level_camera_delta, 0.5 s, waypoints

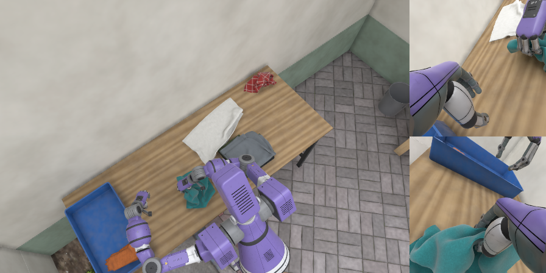R -206 1875 524, 0 100 0, -96 0 -28, 2, tips 5 38 123, 22 53 124, 4 58 125, -12 57 121. L -420 1779 433, 0 100 -1, -5 -1 -100, 41, tips 15 -19 124, 21 -75 126, 4 -75 125, -12 -75 122. Base. Camera 1983, -4 90 43, 100 5 0

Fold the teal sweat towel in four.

R473547493500500500498t515538480i498482490m500489494r501495498 L500500500t500500500i500500500m500500500r500500500 B500500500
